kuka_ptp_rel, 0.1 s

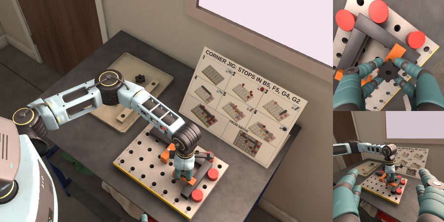R joints 21 36 7 126 -77 72 -117, 438 -129 321, 31 94 -15, 95 -32 -2, 112, tips 19 -66 131, 19 66 131, -19 66 131, -19 -66 131. L joints 90 30 -90 83 -90 90 -51, 529 125 98, 0 0 -100, -24 -97 0, 19, tips 20 17 129, 19 -18 130, -19 -17 130, -19 18 130. Torso joints 681. Base. Camera 382 -401 1192, 10 58 -81, 99 -16 0

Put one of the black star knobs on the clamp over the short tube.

R: PTP_REL {A1 -0.01, A2 0.01, A3 0.02, A4 0.05, A5 -0.01, A6 -0.01, A7 0.03}
L: PTP_REL {A1 -0.03, A2 0.00, A3 0.05, A4 0.07, A5 -0.14, A6 0.10, A7 -11.62}
L: GRIP(3.9)
L: SET_index({index_x 0.0, index_y -0.9, index_z 0.0})
